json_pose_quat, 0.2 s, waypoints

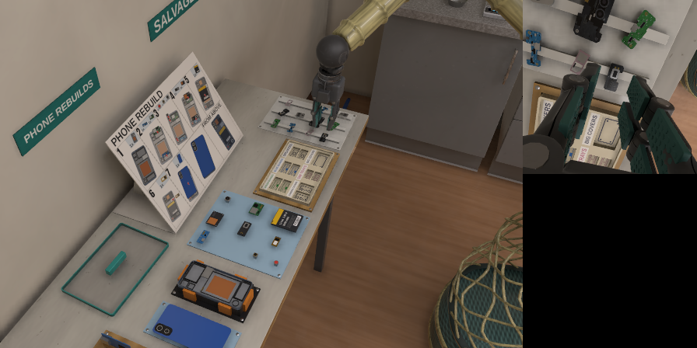R 779 -105 931, 1 0 -100, -98 20 -1, 31. Base. Camera 719 1119 1904, 14 -70 -70, -98 -20 0
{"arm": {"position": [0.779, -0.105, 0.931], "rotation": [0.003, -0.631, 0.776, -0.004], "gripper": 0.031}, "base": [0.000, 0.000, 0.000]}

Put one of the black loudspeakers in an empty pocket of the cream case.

{"arm": {"position": [0.775, -0.103, 0.909], "rotation": [-0.001, -0.628, 0.778, -0.002], "gripper": 0.027}}
